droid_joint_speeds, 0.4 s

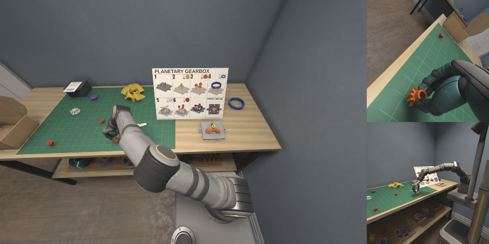R joints -83 52 -50 74 77 53 -71, 355 503 55, 0 1 -100, 10 100 1, 13, tips 12 24 105, 20 50 106, 5 50 105. Torso joints 451. Base. Camera 14 157 616, 61 -2 -79, -4 -100 0

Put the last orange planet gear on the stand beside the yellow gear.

[0.06, -0.51, -0.12, 0.77, -0.06, 0.09, -0.67, 1.00, -0.002, 0.002, -0.002, 0.000, 0.000, 0.000, 0.000, 0.000, 0.000, 0.001, 0.000, 0.000, 0.000]
